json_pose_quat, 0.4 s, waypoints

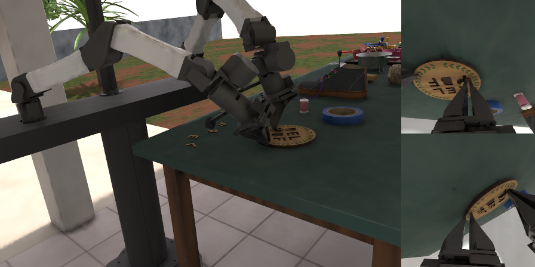R 583 102 18, 46 55 -70, -18 83 53, 9. L 533 200 24, 25 26 -93, -71 70 1, 5. Camera 1088 -512 335, -73 59 -34, 65 75 -10
{"right": {"position": [0.583, 0.102, 0.018], "rotation": [0.253, -0.018, 0.922, 0.291], "gripper": 0.009}, "left": {"position": [0.533, 0.200, 0.024], "rotation": [0.169, -0.378, 0.907, 0.075], "gripper": 0.005}}

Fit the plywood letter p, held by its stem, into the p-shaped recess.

{"right": {"rotation": [0.253, -0.018, 0.923, 0.291], "gripper": 0.008}, "left": {"position": [0.530, 0.186, 0.031], "rotation": [0.158, -0.381, 0.910, 0.043], "gripper": 0.000}}
